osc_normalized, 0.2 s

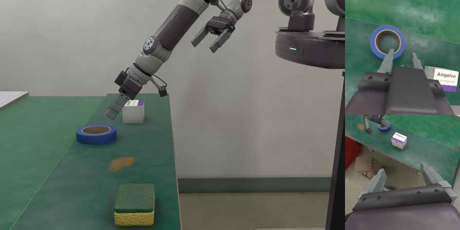R 378 -219 238, 66 35 -67, 57 -81 13, 94. L 677 94 68, 59 -5 -80, 0 -100 6, 46. Camera 534 1132 332, -3 -97 -26, -100 3 0

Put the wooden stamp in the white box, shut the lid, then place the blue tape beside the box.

[0.000, 0.000, 0.000, 0.000, 0.000, 0.000, -1.00, 0.054, 0.008, -0.052, 0.074, -0.023, -0.089, 0.02]
